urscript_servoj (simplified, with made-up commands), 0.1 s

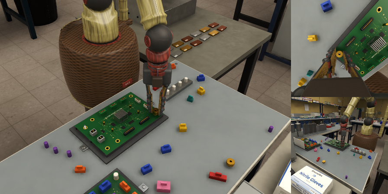R joints 16 9 36 100 0 34 30, 507 -135 937, 0 0 -100, -72 -69 0, 23. Torso joints 253. Base. Camera 994 -690 1610, -53 55 -65, 71 70 1
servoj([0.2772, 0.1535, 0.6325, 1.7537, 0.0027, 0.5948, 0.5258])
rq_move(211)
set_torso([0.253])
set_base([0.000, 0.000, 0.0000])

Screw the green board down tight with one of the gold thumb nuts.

servoj([0.2798, 0.1538, 0.6292, 1.7534, 0.0111, 0.6053, 1.0661])
rq_move(255)
set_base([0.000, 0.000, 0.0001])
